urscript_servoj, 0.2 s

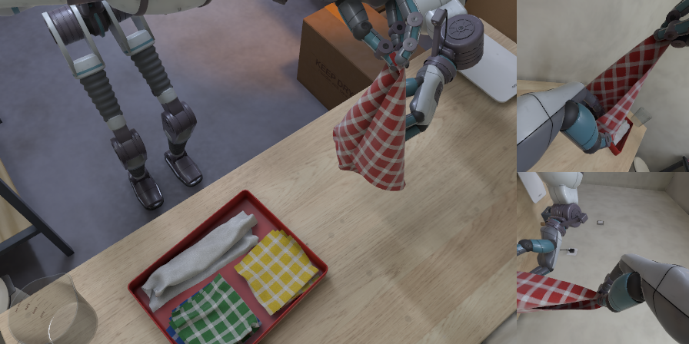R joints 149 13 -105 104 33 -56 35, 791 215 1297, 89 -17 -43, 29 93 24, 0, tips 21 55 153, 31 67 156, 4 59 154. L joints 95 59 -66 83 144 -61 0, 760 244 1076, -43 -81 -40, -89 46 1, 27, tips 21 -34 153, 30 -82 155, 6 -81 155. Torso joints 430. Base. Camera 1067 -233 1790, -41 29 -87, 58 81 0
servoj([2.5986, 0.2325, -1.8345, 1.8109, 0.5842, -0.9840, 0.6136]) # right
rq_move(255) # right
set_thumb([0.021, 0.055, 0.153]) # right
set_index([0.031, 0.067, 0.156]) # right
set_middle([0.004, 0.059, 0.154]) # right
servoj([1.6521, 1.0351, -1.1477, 1.4416, 2.5213, -1.0586, -0.0057]) # left
rq_move(197) # left
set_thumb([0.021, -0.034, 0.153]) # left
set_index([0.030, -0.082, 0.155]) # left
set_middle([0.006, -0.081, 0.155]) # left
set_torso([0.430])
set_base([0.000, 0.000, 0.0000])

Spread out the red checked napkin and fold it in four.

servoj([2.5984, 0.2324, -1.8343, 1.8111, 0.5832, -0.9852, 0.6147]) # right
set_thumb([0.026, 0.088, 0.137]) # right
set_index([0.028, 0.038, 0.143]) # right
set_middle([0.007, 0.049, 0.148]) # right
rq_move(196) # left
set_index([0.029, -0.082, 0.155]) # left
set_base([0.000, 0.000, -0.0001])
